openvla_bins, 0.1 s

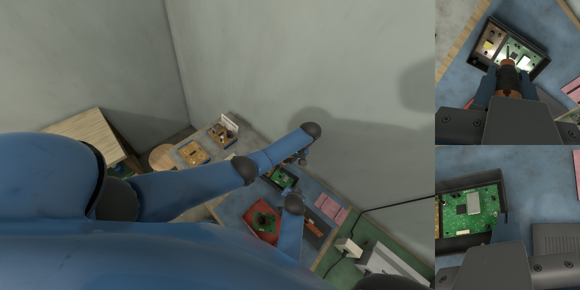R 402 243 775, 44 0 90, 76 54 -37, 2. L 356 75 743, 0 57 82, 95 27 -18, 33. Base. Camera 1622, 0 -56 -83

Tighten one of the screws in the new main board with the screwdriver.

128 128 128 128 128 128 0 128 128 128 129 152 164 62 128 128 128
